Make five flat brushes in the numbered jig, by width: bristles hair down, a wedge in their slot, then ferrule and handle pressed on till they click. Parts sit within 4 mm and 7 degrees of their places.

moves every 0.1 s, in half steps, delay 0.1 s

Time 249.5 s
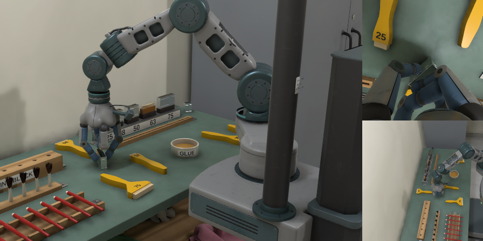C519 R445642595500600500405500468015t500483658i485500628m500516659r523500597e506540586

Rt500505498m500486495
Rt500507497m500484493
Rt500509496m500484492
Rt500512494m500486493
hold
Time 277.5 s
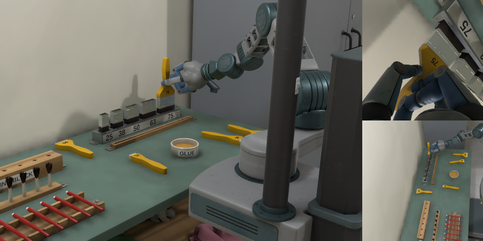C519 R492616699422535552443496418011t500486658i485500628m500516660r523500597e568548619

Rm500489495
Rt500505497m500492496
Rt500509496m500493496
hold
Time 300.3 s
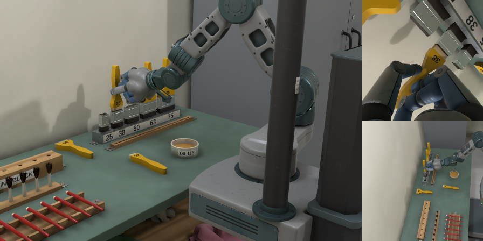C519 R452611654429536561435500424010t500485658i485500628m500514659r523500597e539534590

R500512500
R500510500
R500510500
R500512500
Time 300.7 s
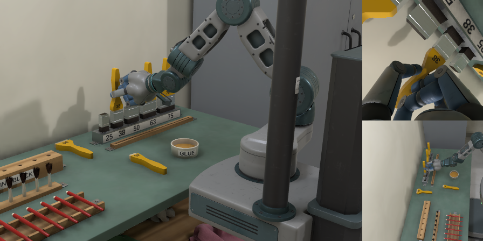C519 R452614654429536561435500424010t500485658i485500628m500514659r523500597e537535590

R500514500
R500516500
R501520501
R503524500
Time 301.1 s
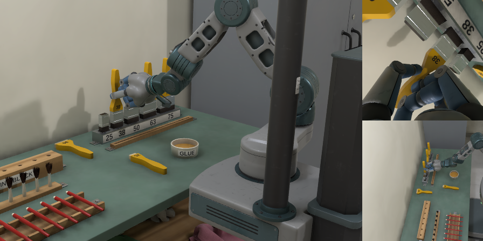C519 R452615654429535561435499424010t500485658i485500628m500514659r523500597e536536591

R503526500
R500524500
R500524500
R501528501
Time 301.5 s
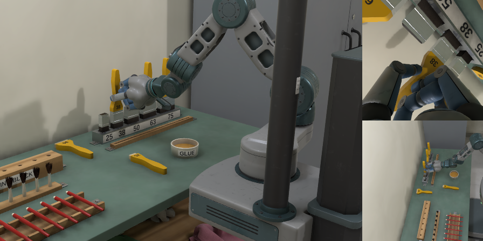C519 R452616654429534561435499424010t500485658i485500628m500515659r523500597e535538591

R503532500t500502500m500495497
R499502501500500500500m500493496
R500498500497500497500t500504500m500490495
Rt500507498m500486493
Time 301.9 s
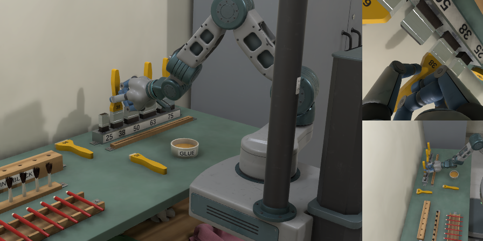C519 R452617654428534561435499424014t500484659i485500628m500517660r523500597e534538591

Rt500510496m500484492
Rt500511493m500483491
hold
hold
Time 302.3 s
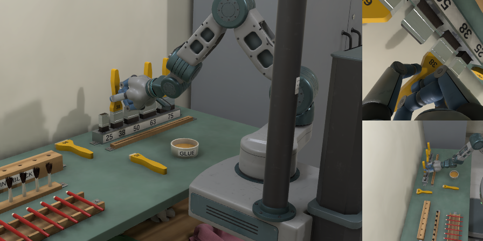C519 R452617654429535561435499424012t500485659i485500628m500516659r523500597e535537591

Rt500503499m500493497
Rt500504499m500489496
Rt500506498m500486494
Rt500509496m500484492
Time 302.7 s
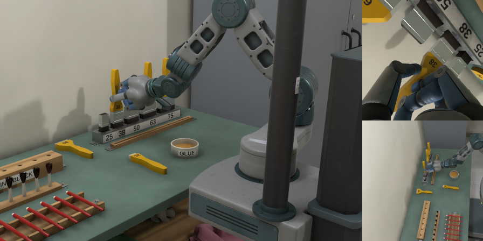C519 R452617654429535561435499424013t500484659i485500628m500516659r523500597e535537591

Rt500512494m500483491
Rt500514493
hold
hold
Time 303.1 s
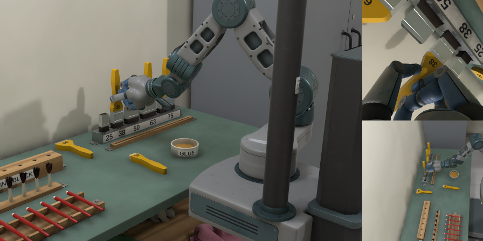C519 R452617654429535561435499424012t500484658i485500628m500515659r523500597e535537591

hold
R501500499499500499500t500488499m500508500
Rt500489498
Rt500490497m500508500
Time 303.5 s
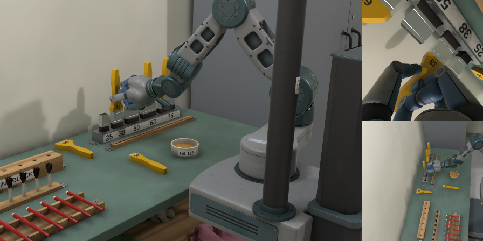C519 R452617654429535561435499424013t500483658i485500628m500516659r523500597e535537591

Rt500493500m500507500
Rt500499501m500503499
Rt500502502m500501499
hold
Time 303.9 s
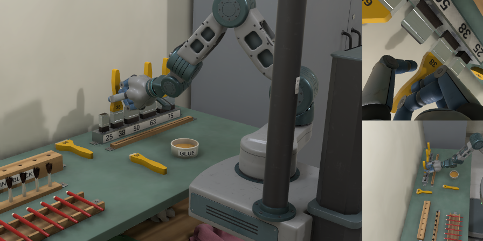C519 R452617654429536561435499424033t500472657i485500628m500524659r523500597e535537591

hold
Rt500501500
hold
hold
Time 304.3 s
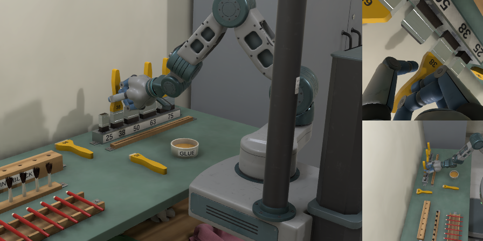C519 R452617654429536561435499424030t500475658i485500628m500524658r523500597e535537591

hold
hold
hold
R517494486
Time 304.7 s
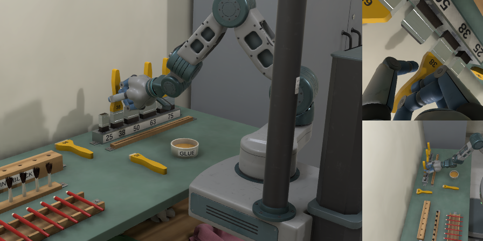C519 R452617654429536561435499424030t500475658i485500628m500524658r523500597e535537591

R534486469497502503500
R543482452480510511500
R538486445459520518500
R533492445442528524500
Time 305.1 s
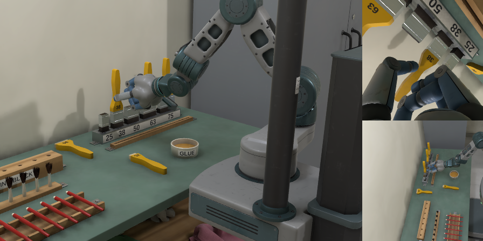C519 R458615648429537561433492426030t500475658i485500628m500524658r523500597e540534587

R527496448432536528500
R521500448429540528500
R519502451431542527500
R517502452433546527500
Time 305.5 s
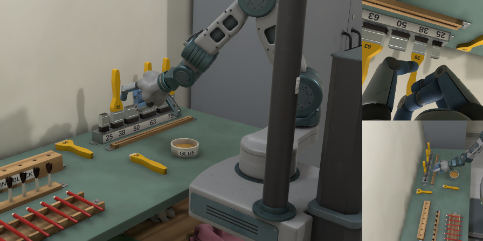C519 R464614636435551557424450458030t500475658i485500628m500524658r523500597e550528580

R516504453436550524500e527494476
R514506455438552522500
R514506455439554521500
R514508458442556521500
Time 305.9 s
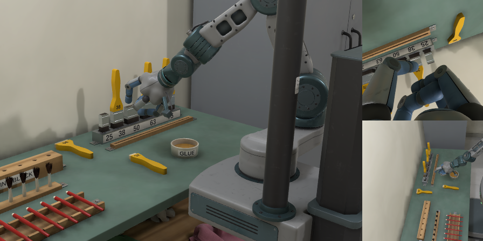C519 R468615626444565550431429515030t500475658i485500628m500524658r523500597e556526575

R513510456443560520500
R513510456445562518500e500492503
R512512458448564515500e496492507
R512516460450566512500
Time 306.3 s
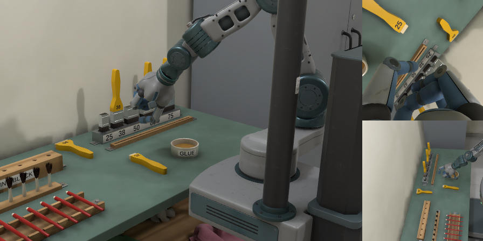C519 R472617616453577542460439568030t500475658i485500628m500524658r523500597e557525574

R513516459452570511500
R513520456453572510500e486498506
R510524459458572508500
R512530460460574505500
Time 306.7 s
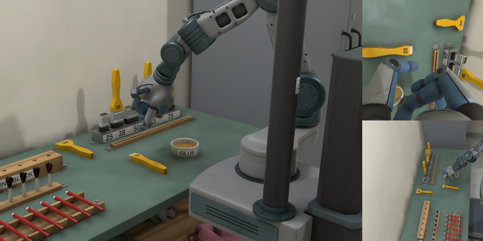C519 R475621607465588533508467594030t500475658i485500628m500524658r523500597e555525574

R513536459462574504500
R510546462467570501500
R507554470475562500500
R506550480483540500500
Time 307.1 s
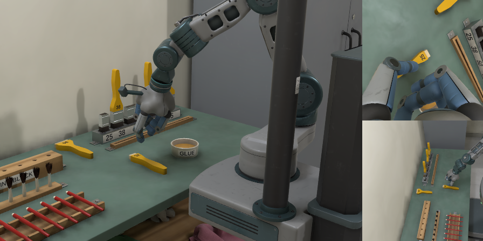C519 R478630598478595524557493582030t500475658i485500628m500524658r523500597e550526575

R503540492490520501500
R503524497496508501500
hold
hold
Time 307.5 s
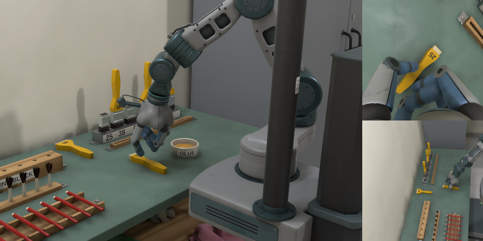C519 R478638596482596519573500569030t500475658i485500628m500524658r523500597e544529575

hold
R496508501
R493518501
R494526500
